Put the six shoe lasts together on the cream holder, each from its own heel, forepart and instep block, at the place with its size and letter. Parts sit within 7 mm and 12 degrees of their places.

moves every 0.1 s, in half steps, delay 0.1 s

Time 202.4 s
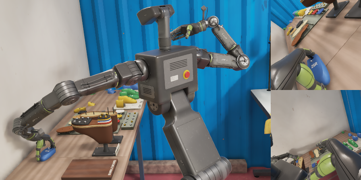C516 R557550676435540436427490568096t515488623i521606624m504606625r487607622l472604602e646599683 L372671581500600499459499409090t515507624i524401625m507401625r490460566l479461559e420584550

Lt500487503i499505502m500504501r500500497l500499498
Lt500482503i499509502m500506501l501500497
Lm500507501r500500497l501500497
Li500510502m500508500r500500497l501499497
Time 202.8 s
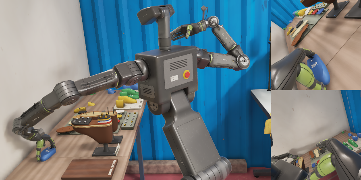C516 R557550676435540436427490568096t515488623i521606624m504606625r487607622l472604602e646599683 L372671581500600499459499409091t515506624i524400625m507401625r490460563l479461557e420584550

Ll500500498
Lr500500497l500500498
L499498502500498500500i499509502r500500497l500500498
L500492504501492498500
L501488507501482498500
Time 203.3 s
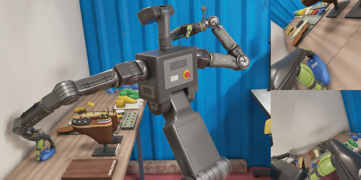C516 R557550676435540436427490568096t515488623i521606624m504606625r487607622l472604602e646599683 L372671581500600499460499408091t515506624i524400625m507401625r491460559l479461553e420584550

L502488514500472500500t501483502r499499498l500499499
L503490521500466500500
L503490530500464500500
L502492537500464500500r500499499l500499499
